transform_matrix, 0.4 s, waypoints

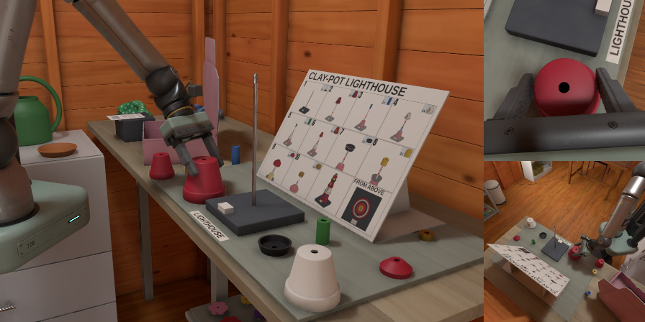R 446 192 83, 57 -23 -79, -38 -92 0, 69. Base. Camera 838 -708 392, -31 91 -29, 95 33 1
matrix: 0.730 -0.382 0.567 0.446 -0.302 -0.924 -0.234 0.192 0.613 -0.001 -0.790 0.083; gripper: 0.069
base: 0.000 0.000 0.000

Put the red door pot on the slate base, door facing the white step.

matrix: 0.731 -0.382 0.565 0.446 -0.301 -0.924 -0.235 0.192 0.612 0.002 -0.791 0.100; gripper: 0.059
